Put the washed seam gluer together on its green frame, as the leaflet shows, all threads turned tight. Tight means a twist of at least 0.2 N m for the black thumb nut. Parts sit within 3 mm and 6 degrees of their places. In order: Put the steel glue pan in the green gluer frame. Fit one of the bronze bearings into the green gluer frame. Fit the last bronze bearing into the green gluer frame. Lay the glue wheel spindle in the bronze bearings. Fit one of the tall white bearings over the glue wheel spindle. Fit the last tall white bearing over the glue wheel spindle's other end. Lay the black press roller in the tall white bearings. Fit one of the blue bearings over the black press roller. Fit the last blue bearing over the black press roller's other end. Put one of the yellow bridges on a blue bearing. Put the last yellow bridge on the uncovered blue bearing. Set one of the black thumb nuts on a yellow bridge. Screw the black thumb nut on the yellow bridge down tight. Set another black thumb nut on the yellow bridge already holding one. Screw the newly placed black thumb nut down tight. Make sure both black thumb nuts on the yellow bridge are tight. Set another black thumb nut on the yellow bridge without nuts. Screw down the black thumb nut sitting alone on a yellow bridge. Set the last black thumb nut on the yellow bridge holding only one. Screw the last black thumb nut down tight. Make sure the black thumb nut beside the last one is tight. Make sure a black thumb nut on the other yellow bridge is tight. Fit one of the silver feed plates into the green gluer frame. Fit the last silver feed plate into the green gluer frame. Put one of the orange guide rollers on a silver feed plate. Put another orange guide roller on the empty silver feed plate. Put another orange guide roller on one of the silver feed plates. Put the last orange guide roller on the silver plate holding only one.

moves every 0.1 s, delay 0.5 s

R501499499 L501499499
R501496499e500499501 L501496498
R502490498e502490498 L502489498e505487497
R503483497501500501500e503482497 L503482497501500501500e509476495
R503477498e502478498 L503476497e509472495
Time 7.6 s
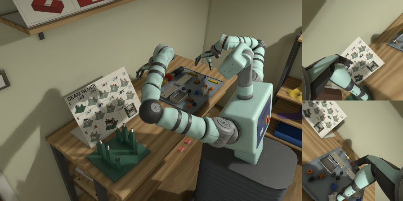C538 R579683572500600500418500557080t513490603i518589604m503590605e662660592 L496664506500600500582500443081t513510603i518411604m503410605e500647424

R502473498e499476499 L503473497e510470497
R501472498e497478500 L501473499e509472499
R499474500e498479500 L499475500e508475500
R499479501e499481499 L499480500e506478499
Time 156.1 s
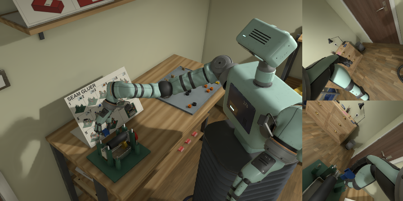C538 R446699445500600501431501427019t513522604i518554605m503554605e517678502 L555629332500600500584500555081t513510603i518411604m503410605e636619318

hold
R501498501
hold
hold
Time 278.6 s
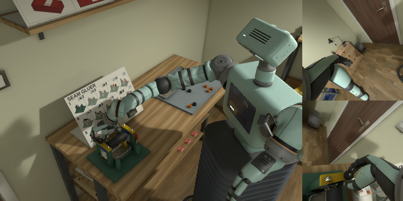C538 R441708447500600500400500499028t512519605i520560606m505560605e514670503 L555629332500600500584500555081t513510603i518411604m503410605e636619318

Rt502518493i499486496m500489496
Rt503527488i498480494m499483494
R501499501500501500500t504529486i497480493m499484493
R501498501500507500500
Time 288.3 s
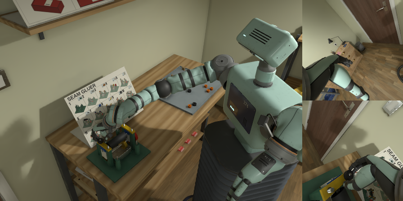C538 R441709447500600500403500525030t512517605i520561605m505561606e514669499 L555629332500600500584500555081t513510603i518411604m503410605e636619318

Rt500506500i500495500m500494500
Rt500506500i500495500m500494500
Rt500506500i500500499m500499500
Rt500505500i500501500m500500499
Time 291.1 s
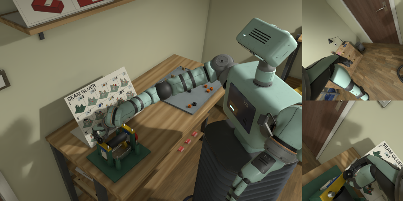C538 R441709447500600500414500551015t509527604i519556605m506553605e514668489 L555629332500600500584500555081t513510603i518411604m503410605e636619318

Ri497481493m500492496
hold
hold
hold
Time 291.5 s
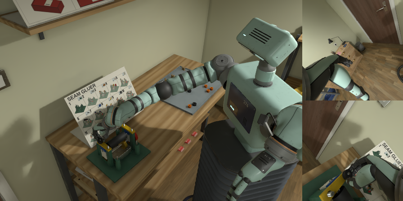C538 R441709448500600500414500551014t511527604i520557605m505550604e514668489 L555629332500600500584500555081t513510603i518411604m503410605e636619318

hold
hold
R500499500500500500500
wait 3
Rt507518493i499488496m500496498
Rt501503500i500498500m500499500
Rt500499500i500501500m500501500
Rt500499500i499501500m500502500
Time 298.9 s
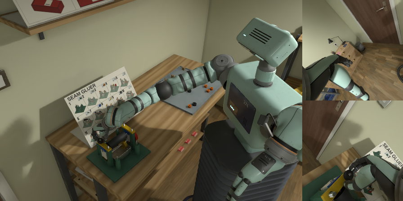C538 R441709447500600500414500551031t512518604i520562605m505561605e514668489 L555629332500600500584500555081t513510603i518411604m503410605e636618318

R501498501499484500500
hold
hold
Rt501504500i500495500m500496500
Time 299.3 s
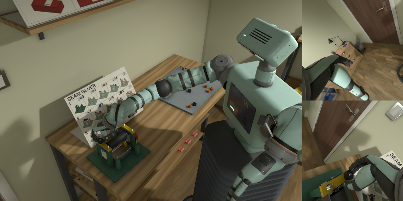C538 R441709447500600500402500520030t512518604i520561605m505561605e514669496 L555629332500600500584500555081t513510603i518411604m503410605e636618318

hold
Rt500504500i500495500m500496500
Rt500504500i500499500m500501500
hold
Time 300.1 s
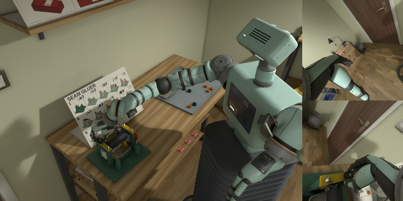C538 R441709447500600500400500500022t513523604i520558606m505558605e514670503 L555629332500600500584500555081t513510603i518411604m503410605e636618318

Rt501515495i498489497m500493497
R501498502500503500500t502518493i498488496m500492497
R501498502500510500500t502520493m500492497
R501498501500515500500i498488496
R501498501500517500500t503522491i498486496m500491497
R501498502500517500500t505525489i497485495m499489495
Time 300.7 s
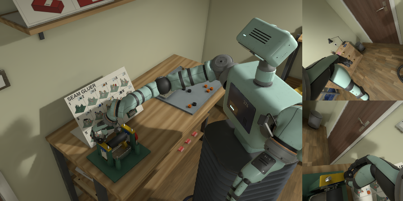C538 R441709447500600500400500500018t513525604i521557606m505556605e514670503 L555629332500600500584500555081t513510603i518411604m503410605e636618318

R502498503500518500500t507528487i497484494m499487494
R502498503501518500500
R501498503501518500500
R502498504500515500500t511527488i496485495
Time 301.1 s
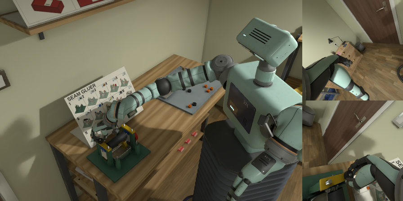C538 R441709447500600500401500516017t511526604i521556605m505556604e514670498 L555629332500600500584500555081t513510603i518411604m503410605e636618318

R502498504500508500500
R502498503
Rt512527487i496483494m500489496
hold
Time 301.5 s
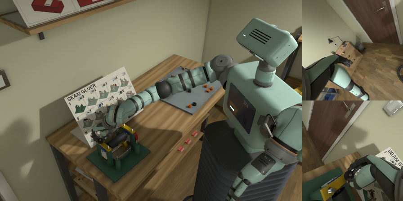C538 R441709446500600500409500541016t507527603i522554605m505557604e515669490 L555629331500600500584500555081t513510603i518411604m503410605e636618318

hold
hold
Rt513527487i496482493
hold
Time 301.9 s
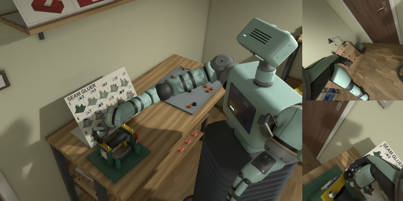C538 R441709447500600500414500551015t508527603i522556605m505555604e515668489 L555629332500600500584500555081t513510603i518411604m503410605e636618318

hold
hold
R501499501500501500500
hold
Rt514527487i495481493
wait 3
Rt509518493i497488496m500494497
Rt502503500i499498500m500499500
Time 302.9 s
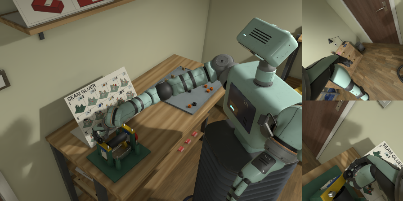C538 R441709447500600500414500551016t510527603i522556606m505555604e515668488 L555629332500600500584500555081t513510603i518411604m503410605e636618318

Rt500499500i500501500m500501500
Rt500499500i500501500m500501500
Rt501498500i500502500m500502500
R501498501t501498500i500502500m500502500
Rt502493500i499505499m500506500
Rt503494500i498503499
Ri498501500m500503501
Rt502498501m500500501
R501499502500494500500m500498501e498499508
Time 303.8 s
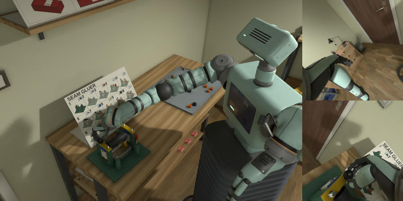C538 R441709447500600500414500551020t509524604i523558606m505557604e515668488 L555629332500600500584500555081t513510603i518411604m503410605e636618318

R501499502500481500500
R501498502500470500500m500499500
R501498502499465500500
R501498502499470500500
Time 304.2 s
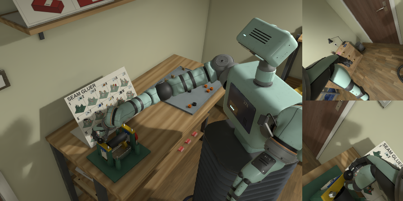C538 R441709447500600500414500551031t512518604i521562605m505562605e515668488 L555629332500600500584500555081t513510603i518411604m503410605e636618318

R501498501499484500500
hold
hold
Rt500505500i500495500m500495500
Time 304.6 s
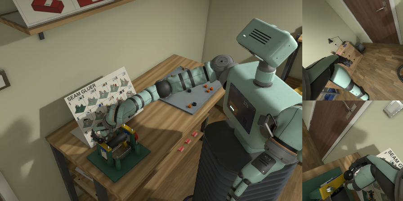C538 R441709447500600501402500520030t512517605i520561605m505560605e514670500 L555629332500600500584500555081t513510603i518411604m503410605e636619318

R501499502t500506500i500494500
Rt500506500i500494500m500497500
Rt500505500i500499500m500501500
Rt500505500
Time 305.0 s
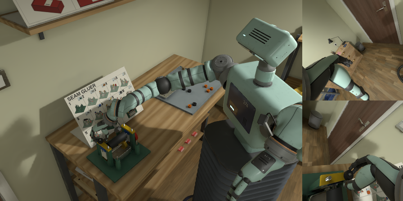C538 R441708447500600500400500499030t512518605i520561605m505560605e514670503 L555629332500600500584500555081t513510603i518411604m503410605e636619318

Rt500504499i499495499m500497499
Rt501515495i498488497m500490497
Rt503525489i497482494m499485494
R501499501500503500500t504529486i497480493m499484493
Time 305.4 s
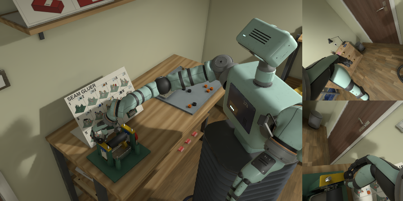C538 R441709447500600500400500500022t513523605i521557606m505558606e514670503 L555629332500600500584500555081t513510603i518411604m503410605e636619318

R501498502500510500500t503524490i497484495m499488495
R501498502500515500500t502520492i498487496m500490496
R501498502500517500500t503523490i497485495m500489495
R501498502500518500500t505526488i497483494m500487494
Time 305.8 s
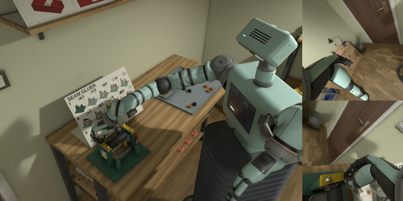C538 R441709447500600500400500500018t513526604i521557606m505557605e514670503 L555629332500600500584500555081t513510603i518411604m503410605e636619318

R501498502501518500500t507529487i496482494m500485494
R502498503501518500500
R502498503500518500500t510529487i497484494
R502498504500515500500m498484493
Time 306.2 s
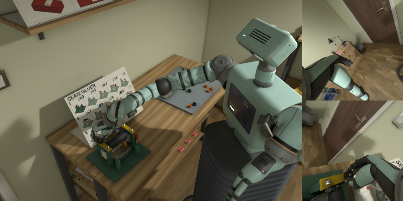C538 R441709447500600500401500513017t511526604i521556606m505556605e514670500 L555629332500600500584500555081t513510603i518411604m503410605e636619318

R503498504500509500500t513529487
hold
Rt515528486
hold
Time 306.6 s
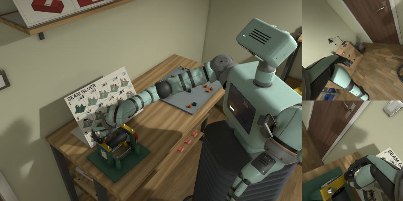C538 R441709446500600500409500541016t506527603i521554605m507557605e514669491 L555629332500600500584500555081t513510603i518411604m503410605e636619318

Ri494484494m499484493
Rt515528486i494483493
hold
hold
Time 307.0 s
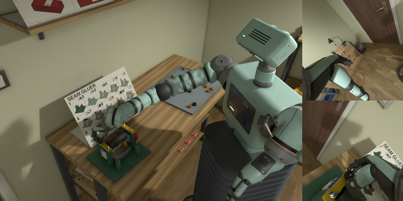C538 R441709446500600500414500551014t506528603i523553605m505557605e515669489 L555629332500600500584500555081t513510603i518411604m503410605e636619318

Rt514528486i494482493
hold
hold
Ri495480492m501487494
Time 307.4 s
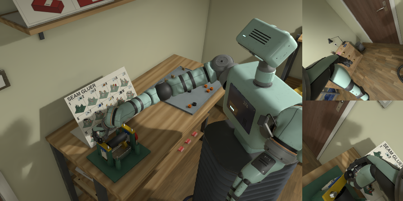C538 R441709446500600500414500551015t509527603i523554605m504556605e515669489 L555629332500600500584500555081t513510603i518411604m503410605e636619318

hold
hold
hold
hold
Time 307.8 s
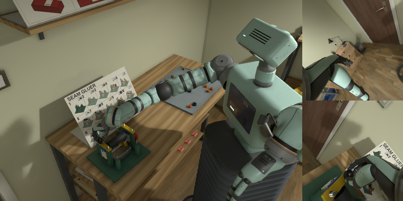C538 R441709447500600500414500551016t513527604i522556606m504555605e515669489 L555629332500600500584500555081t513510603i518411604m503410605e636619318

Rt506519493i497487496m500492497
Rt501503499i499498499m500498499
Rt500499500i500501500m500501500
Rt501499500i499502500m500501500
Rt501499500i500502500m500502500
Rt501498500i500502500m500502500
Rt501492500i499506500m500507500
Rt500493500i498504500m500506500
Ri498501500m500503500
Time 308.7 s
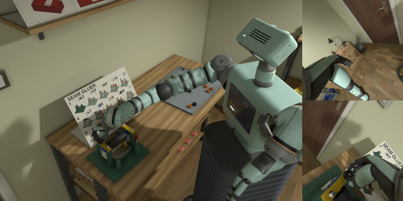C538 R441709447500600500414500551019t512524604i523557606m505556605e515668489 L555629332500600500584500555081t513510603i518411604m503410605e636619318

Rt500499500m500499500
hold
hold
R501498501500499500500t500502500i500498500
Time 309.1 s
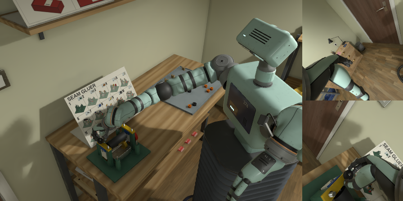C538 R441709447500600500414500551032t513518604i521563606m505562605e515668488 L555629332500600500584500555081t513510603i518411604m503410605e636619318

R500498501500496500500t500501500i500499500m500499500e498496503
R500498501500482500500e498500519
R501499501500468500500
R502499502499462500500
R501498503499463500500
R501498502499477501500
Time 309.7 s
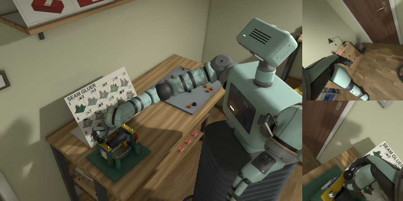C538 R441708447500600500413500550031t513518604i520561606m505561605e514668489 L555629332500600500584500555081t513510603i518411604m503410605e636619318

R501498501499492501500
R501499500500498500500
hold
hold
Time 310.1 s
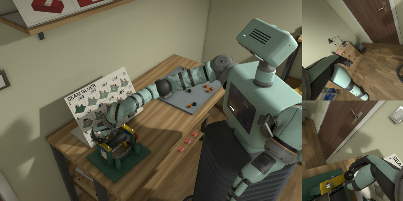C538 R441709447501600500400501505030t513518604i520561606m505561605e514670503 L555629332500600500584500555081t513510603i518411604m503410605e636619318

hold
hold
R501499502
hold
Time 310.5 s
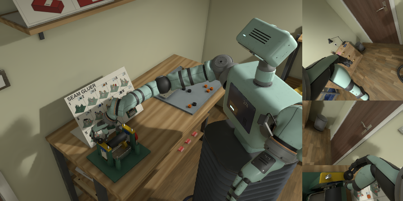C538 R441708447500600500400500491030t513518604i520561606m505561605e514670505 L555629332500600500584500555081t513510603i518411604m503410605e636619318

hold
hold
R501499501500498500500
R501499501500485500500
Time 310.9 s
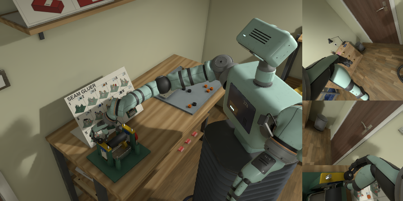C538 R441709447500600500400500491030t513518604i520561606m505561605e514670505 L555629332500600500584500555081t513510603i518411604m503410605e636619318

R501498502500472500500
R500498502499466500500
R500498502499467500500
R500498502499480500500
hold
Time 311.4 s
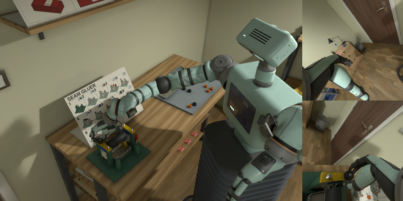C538 R441709447500600500402500481030t513518604i520561606m505561605e514670506 L555629332500600500584500555081t513510603i518411604m503410605e636619318

hold
R502498500t500502500i500496500m500497500
Rt500504500i500494500m500495500
Ri500494500
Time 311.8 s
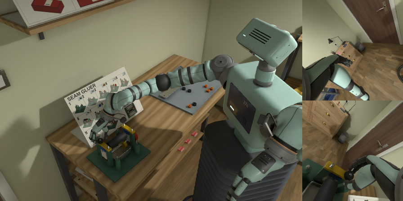C538 R441709447500600500419500442030t513518604i520561606m505561605e515669509 L555629332500600500584500555081t513510603i518411604m503410605e636619318

Rt500504500i500493500m501500500
Rt500504500i500499499
hold
Rt500504499i499493498m500497499
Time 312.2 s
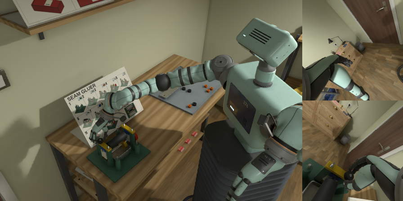C538 R441709447500600500419500441027t513519604i520559606m505559605e515669509 L555629332500600500584500555081t513510603i518411604m503410605e636619318

Rt501517495i498486497m499490497
R501499501500501500500t502524491i497482495m499486495
R501499502500507500500t503526489i497482494m499486494
R501499502500514500500t504530486i496481492m499485493
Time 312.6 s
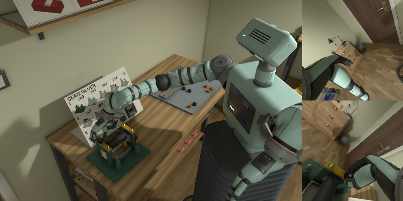C538 R441709447500600500419500441021t513523604i521556605m506559605e515669509 L555629332500600500584500555081t513510603i518411604m503410605e636619318

R501499502500517500500t505532484i496480492m499484493
R501498502500518500500
R500498503501518500500t508532484e499497495
R500499503501518500500m501483492
R501498503500518500500
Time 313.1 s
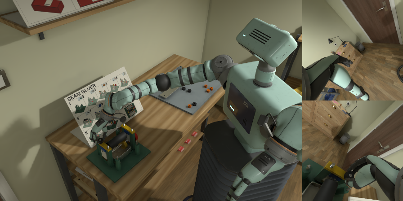C538 R441709447500600500415500448017t512525604i521553606m505556605e515669509 L555629332500600500584500555081t513510603i518411604m503410605e636619318

R501498503500516500500t511531484
R501498502500510500500
Rt514531484i493481491m498482491
hold
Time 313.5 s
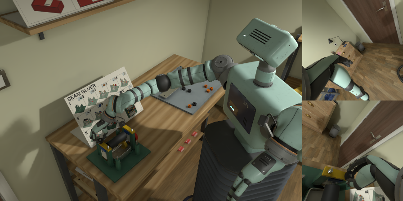C538 R441709446500600500404500472015t508526604i523551605m504556605e514669507 L555629332500600500584500555081t513510603i518411604m503410605e636619318

hold
R500498502t509524490i490485493m500486494
Rt503509498i496496499m501495499
Rt499500500i501499500m501501501
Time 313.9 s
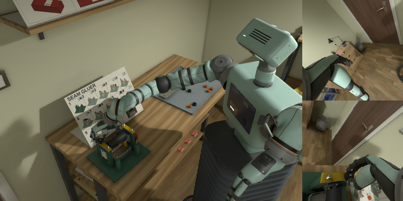C538 R441709446500600500400500491014t508527603i524551605m506557605e514669505 L555629332500600500584500555081t513510603i518411604m503410605e636619318

Rt500499500i503499499m500501500
Rt500499499i502501499m500502499
Rt500499499i501502499m500502499
Rt501495500i500508500m500506500
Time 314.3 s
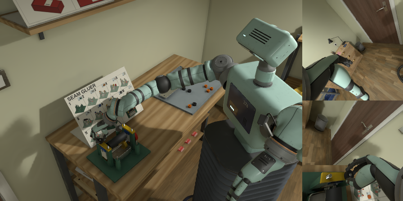C538 R441709446500600500400500491015t510526604i524551605m505557605e514669505 L555629332500600500584500555081t513510603i518411604m503410605e636619318

Rt502493501i496511501
Rt502495501i494509501m500502501
Ri494503500m500498500
R501499501500498500500t501500500i496499500m500497500
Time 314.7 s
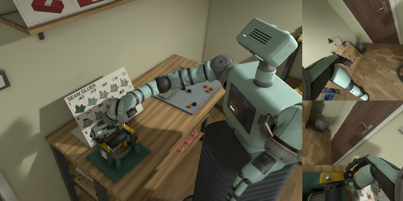C538 R441709447500600500400500491019t510524604i528552605m505559605e514669505 L555629332500600500584500555081t513510603i518411604m503410605e636619318

R501499501500485500500
R501499501500472500500
R501498501500466500500
R501498502499468501500
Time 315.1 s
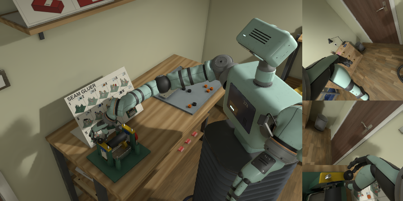C538 R441709447500600500400500491032t512518604i523562605m505563605e514669505 L555629332500600500584500555081t513510603i518411604m503410605e636619318

R501498501499480501500
hold
hold
Rt500502500i499497500m500498500
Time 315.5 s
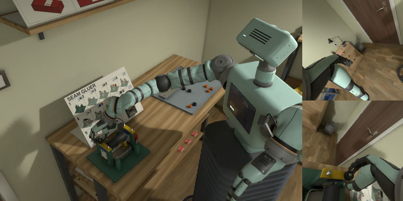C538 R441709447501600500405501469030t512518604i521561605m505561605e514669508 L555629332500600500584500555081t513510603i518411604m503410605e636619318

Rt500504500i499495500m500495500
Ri500495500
Rt500504500i500495500m500495500
Rt500503500i500501500m500501500
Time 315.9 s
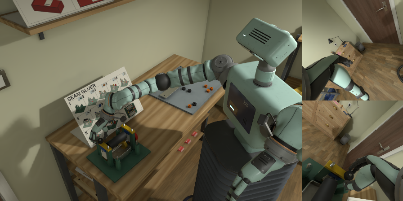C538 R441709447500600500419500441030t512518604i521561605m505561605e514669510 L555629332500600500584500555081t513510603i518411604m503410605e636619318

Rt500503501i500501500m500501500
Rt501505499i499495499m500496499
Rt502518494i499487497m500488496
Rt504530486i498481494m499482492
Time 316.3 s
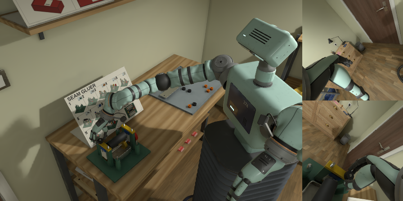C538 R441709447500600500419500441023t512521604i520557605m505557605e514669509 L555629332500600500584500555081t513510603i518411604m503410605e636619318

Rt504532484i497481493m499481491
R502498502500501500500t504533483i496481492m500481491
R501498502500507500500
R501498501500514500500i497480492
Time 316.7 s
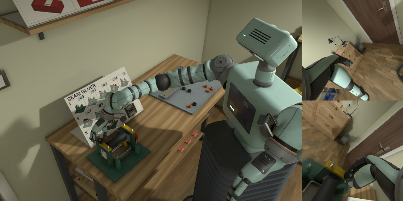C538 R441709447500600500419500441020t513524604i520556606m505557605e514669509 L555629332500600500584500555081t513510603i518411604m503410605e636619318

R502498501500517500500
R502498501500518500500
R502498501500518500500t507533483i495483493
R502498502500517500500
